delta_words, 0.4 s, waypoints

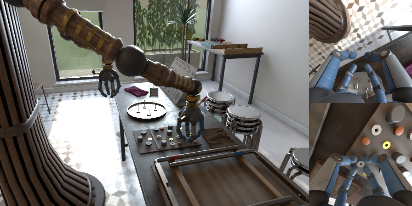R 192 659 1050, 0 100 0, -10 0 99, 34, tips 0 -27 179, 26 0 179, 0 26 179, -26 0 179. L -297 576 1454, 0 100 0, -50 0 87, 40, tips 0 30 179, 30 0 179, 0 -30 179, -30 0 179. Base. Camera 685, 0 40 92, 100 -1 0

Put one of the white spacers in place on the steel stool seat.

R left 1 down 1 close 15t500508498i490500497m500490497r510500497 Lt500500500i500500500m500500500r500500500 B500500500
